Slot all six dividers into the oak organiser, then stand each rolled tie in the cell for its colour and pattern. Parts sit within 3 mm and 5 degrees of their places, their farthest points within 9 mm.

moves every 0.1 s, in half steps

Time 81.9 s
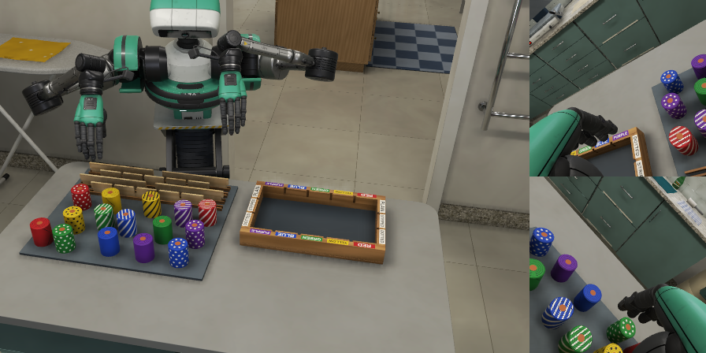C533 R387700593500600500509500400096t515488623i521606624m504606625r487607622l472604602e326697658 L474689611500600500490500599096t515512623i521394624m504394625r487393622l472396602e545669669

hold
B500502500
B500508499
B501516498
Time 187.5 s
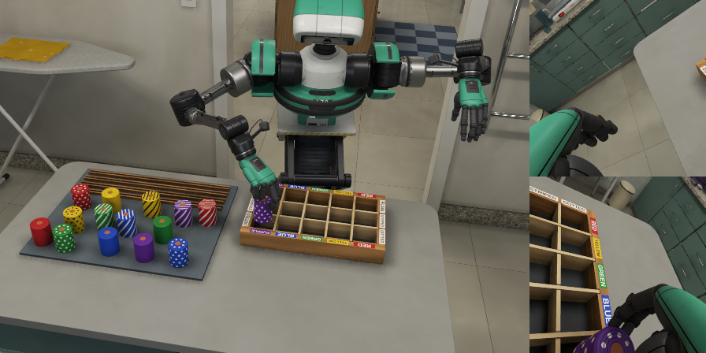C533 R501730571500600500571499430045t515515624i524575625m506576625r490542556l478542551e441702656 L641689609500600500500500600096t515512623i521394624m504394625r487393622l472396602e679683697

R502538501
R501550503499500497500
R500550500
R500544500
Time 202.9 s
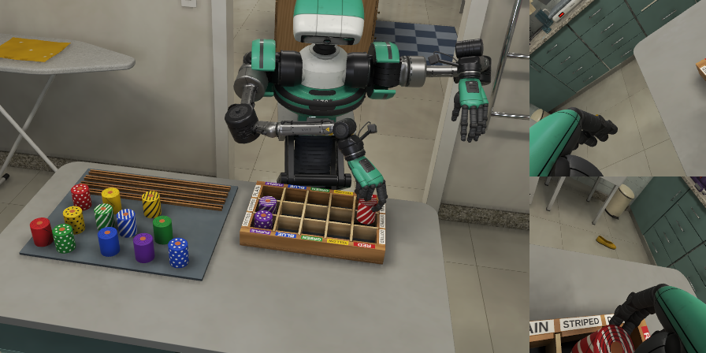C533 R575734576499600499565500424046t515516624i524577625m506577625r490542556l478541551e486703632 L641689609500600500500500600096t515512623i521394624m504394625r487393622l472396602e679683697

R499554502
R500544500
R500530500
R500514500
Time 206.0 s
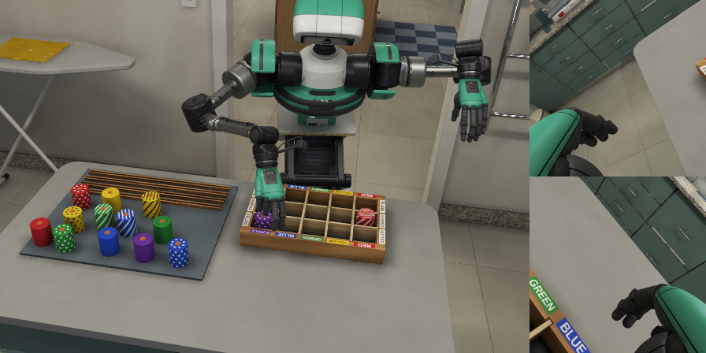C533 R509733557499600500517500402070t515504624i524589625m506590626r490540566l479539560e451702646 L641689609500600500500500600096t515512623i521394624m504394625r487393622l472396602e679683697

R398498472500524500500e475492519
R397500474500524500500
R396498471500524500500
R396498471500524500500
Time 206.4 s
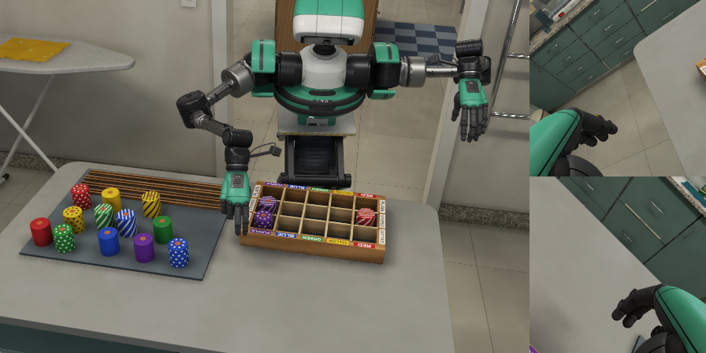C533 R484733550500600500498500400070t515504624i524589625m506590626r490540566l479539560e447700649 L641689609500600500500500600096t515512623i521394624m504394625r487393622l472396602e679683697

R396500471500524500500
R396500471499524502500
R396500471499526502500
R398500472500524500500
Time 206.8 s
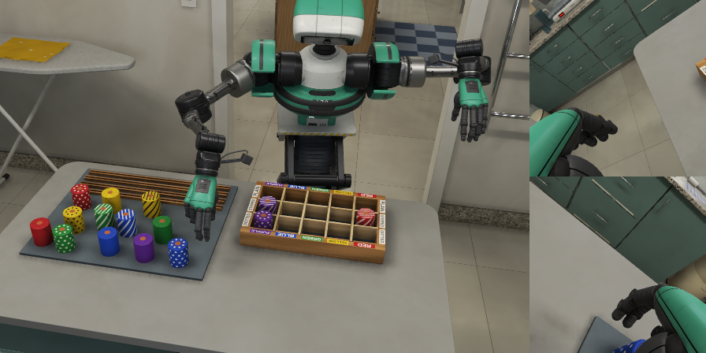C533 R462733544500600500480500402070t515504624i524589625m506590626r490540566l479539560e446699650 L641689609500600500500500600096t515512623i521394624m504394625r487393622l472396602e679683697

R403500474500522500500e508484490
R415504477500520500500
R440516484497514501500
R467528491497508501500
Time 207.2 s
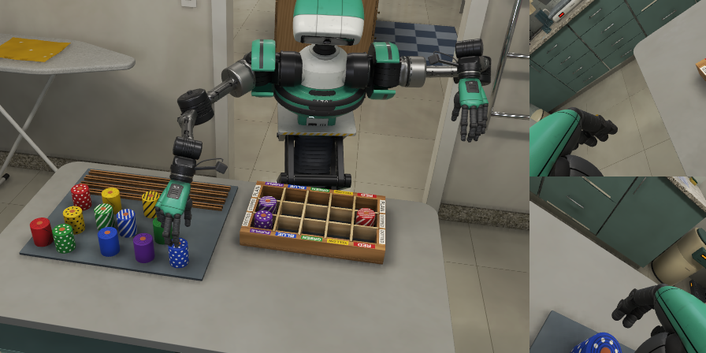C533 R446735540501600500468500405070t515504624i524589625m506590626r490540566l479539560e448697647 L641689609500600500500500600096t515512623i521394624m504394625r487393622l472396602e679683697

R487522496499504502500
hold
hold
hold
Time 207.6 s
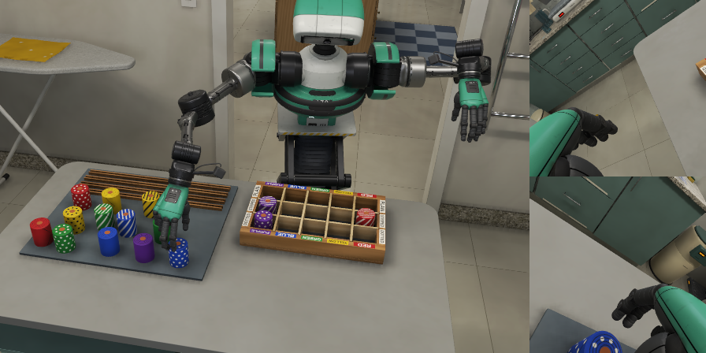C533 R445737540500600500467500406070t515504624i524589625m506590626r490540566l479539560e449698647 L641689609500600500500500600096t515512623i521394624m504394625r487393622l472396602e679683697

hold
R498516499t500504500i500497500m500497499
R496530499t500506500i500494500m500495499
R498532499m500495500
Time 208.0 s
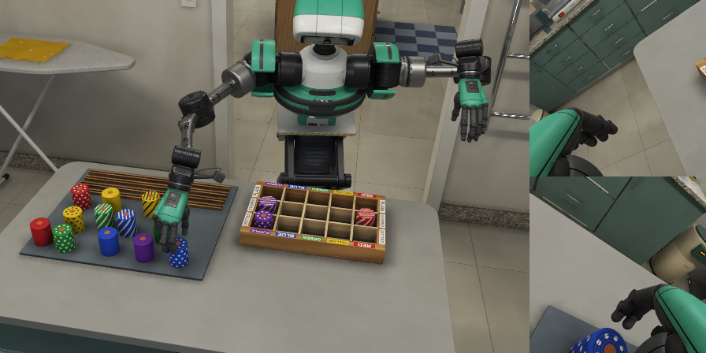C533 R445741539500600500467500406063t515508624i524585625m506586625r490540566l479539560e449699647 L641689609500600500500500600096t515512623i521394624m504394625r487393622l472396602e679683697

R500524500t500505500i500495500m500495500
R499514502t500505500i500495500m500495500
R499504502i500495500m500495500
Rt500504500i500495500m500495500
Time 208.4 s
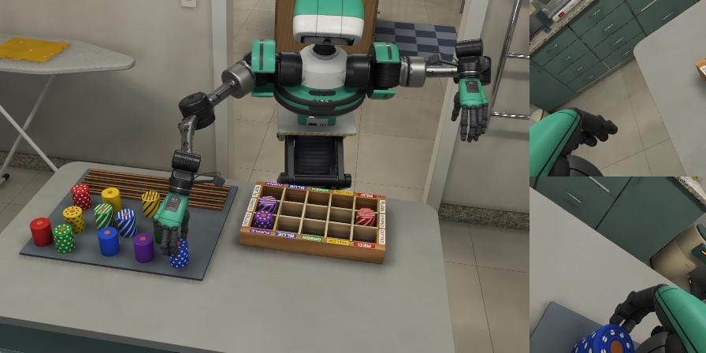C533 R445744540500600500467500406052t515513624i524579625m506580625r490540566l479539560e449701647 L641689609500600500500500600096t515512623i521394624m504394625r487393622l472396602e679683697

Rt500504500i500495500m500495500
Rt500504500i500495500m500495500
Rt500499500i500501500m500495500
Rt500503500i500499500m500499500
Rt500509499i499497499m500498499r500501498l500501498
Rt501515498i499494499m500497499r500500497l500500497
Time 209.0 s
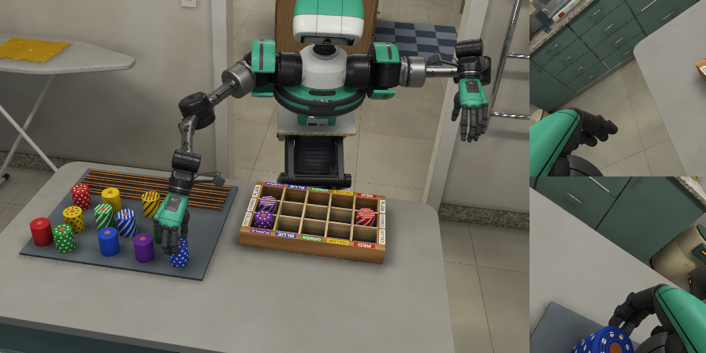C533 R445744539500600500467500406048t515513624i524577625m506576625r490540566l479539560e449701647 L641689609500600500500500600096t515512623i521394624m504394625r487393622l472396602e679683697

Ri499494499m500495498l501500497
R500496500t501513498i499492499m500493498r500500497l501500497
R500490500r500500497
R500472500m500493499l500500498
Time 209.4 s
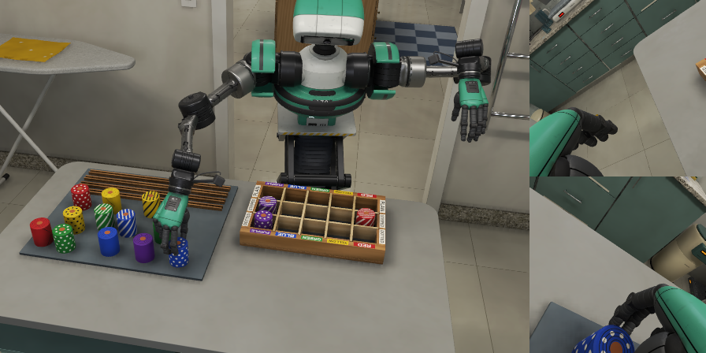C533 R445743539500600500467500406046t515516624i524576625m506577625r491540562l479539556e449700647 L641689609500600500500500600096t515512623i521394624m504394625r487393622l472396602e679683697

R502452501r500500497l500500498
R504426501
R511408506r499500497l500501498
R539418515
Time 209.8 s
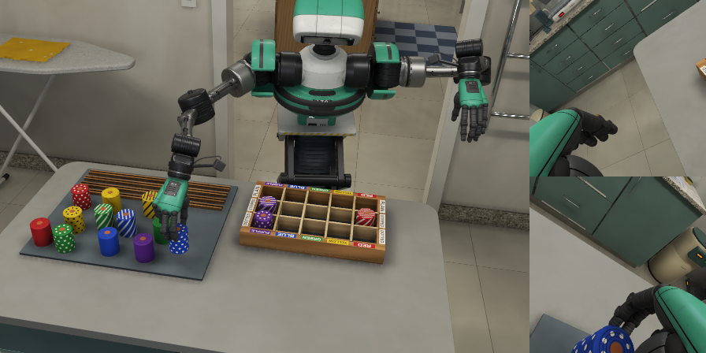C533 R446729540500600500467500406046t515515624i524576625m506576625r491540559l479540554e449696647 L641689609500600500500500600096t515512623i521394624m504394625r487393622l472396602e679683697

R569442528e487482508
R590470535t501514498i500493499r500501499l500501498e485494512
R597490537e490504509
R603500539e499508504
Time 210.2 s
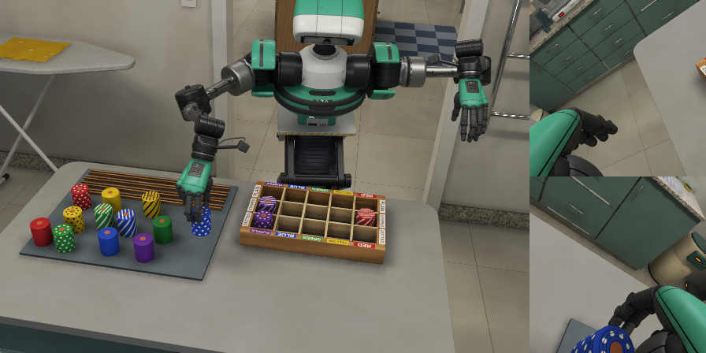C533 R463721546500600500467499406045t515515624i524576625m506576625r490540557l478541551e446694649 L641689609500600500500500600096t515512623i521394624m504394625r487393622l472396602e679683697

R605500540r500501499l500501499e505508497
R605500540e509506492
R603502539
R603498539r500502499
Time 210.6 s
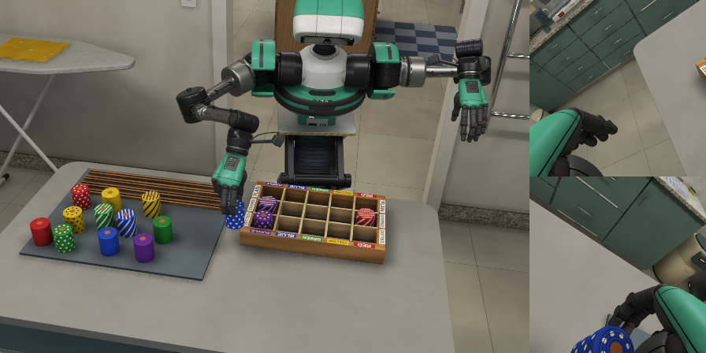C533 R482721554500600499467499406045t515515624i524576625m506576625r490541557l478542551e448696647 L641689609500600500500500600096t515512623i521394624m504394625r487393622l472396602e679683697

R603498539
R603500539
R601502538e536500474
R595510537
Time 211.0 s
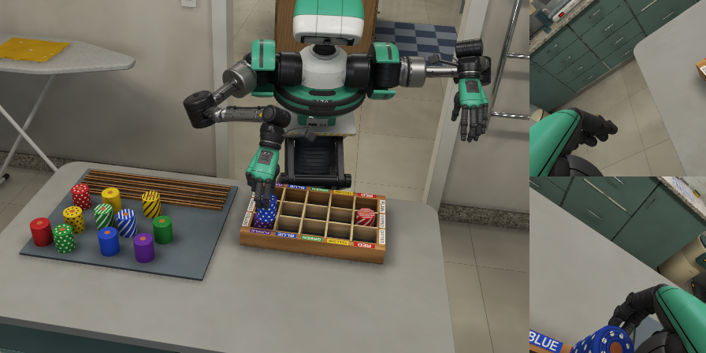C533 R506722563500600500467500406045t515515624i524576625m506576625r490543556l478542551e454697643 L641689609500600500500500600096t515512623i521394624m504394625r487393622l472396602e679683697

R586522533
R557536524
R528540512
R508528503
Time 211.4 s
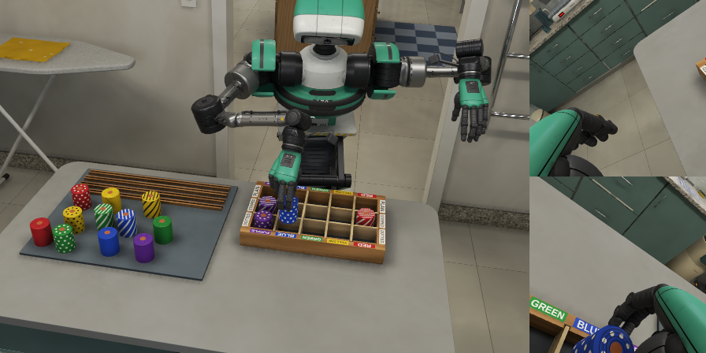C533 R519728568500600500467500406045t515515624i524576625m506576625r490543556l478542551e459700640 L641689609500600500500500600096t515512623i521394624m504394625r487393622l472396602e679683697

R500510500
hold
hold
R500518500
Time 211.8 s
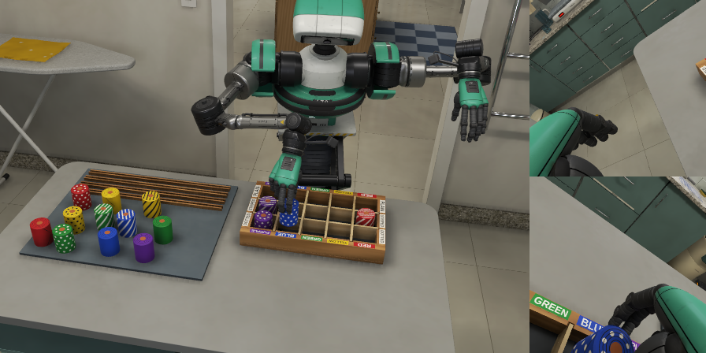C533 R519730568500600500467500406045t515515624i524576625m506576625r490543556l478542551e460701640 L641689609500600500500500600096t515512623i521394624m504394625r487393622l472396602e679683697

R500538500499500502500
R500552500
R500550500
R500542500e496510505
